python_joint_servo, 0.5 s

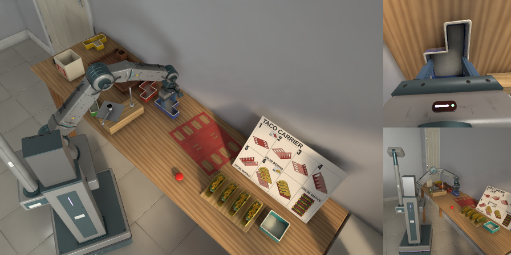R joints 81 39 -1 77 1 64 -108, 151 -594 33, 1 0 -100, -43 90 0, 70. Torso joints 405. Base. Camera -891 -207 1300, 53 -28 -80, -38 -92 7
arm.servo_j([1.411, 0.685, -0.019, 1.337, 0.023, 1.123, -1.884])
arm.gripper.move(0.070)
torso.move(0.405)
base.move(0.000, 0.000, 0.000)

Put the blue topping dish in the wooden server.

arm.servo_j([1.274, 0.627, -0.121, 1.276, 0.083, 1.248, -1.372])
arm.gripper.move(0.076)
